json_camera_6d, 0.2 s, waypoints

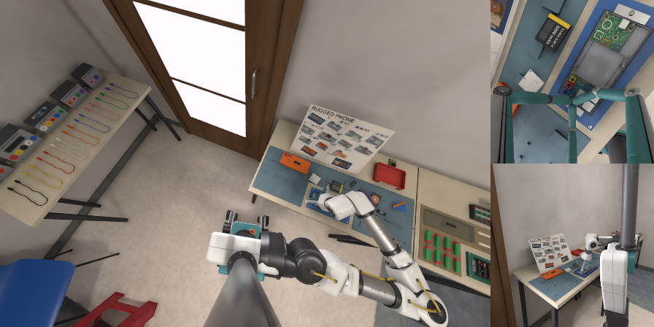R 406 193 924, 14 7 99, -38 92 -2, 4, tips 0 -8 167, 7 4 167, -8 5 167. Base. Camera 947, -1 -36 -93
{"arm": {"position": [0.406, 0.193, 0.924], "rotation": [0.914, 0.374, -0.154, -0.381, 0.924, -0.016], "gripper": 0.004, "thumb": [0.000, -0.008, 0.167], "index": [0.007, 0.004, 0.167], "middle": [-0.008, 0.005, 0.167]}, "base": [0.000, 0.000, 0.000]}

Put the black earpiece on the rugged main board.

{"arm": {"position": [0.406, 0.197, 0.922], "rotation": [0.915, 0.375, -0.153, -0.393, 0.911, -0.121], "gripper": 0.000, "thumb": [0.000, -0.003, 0.167], "index": [0.003, 0.002, 0.167], "middle": [-0.004, 0.002, 0.167]}, "base": [0.000, 0.000, 0.000]}
